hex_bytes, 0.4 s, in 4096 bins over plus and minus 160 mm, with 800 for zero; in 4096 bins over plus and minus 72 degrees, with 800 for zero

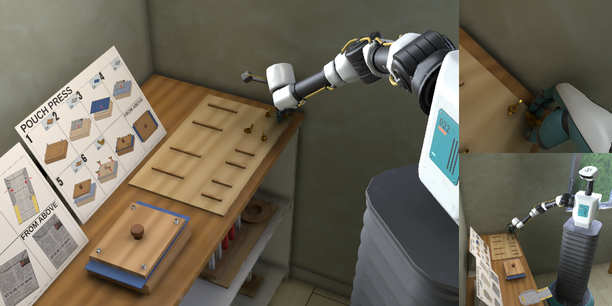R 141 1194 1639, 0 100 0, 29 0 96, 28, tips 15 26 125, 23 69 125, 6 69 125, -10 40 66, -21 39 59. Base. Camera 2001, -1 63 77, 100 1 0

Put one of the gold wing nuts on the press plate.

8047FE814800800800C847FF84D7F38007CA8008007BF801800800800800800800800800800
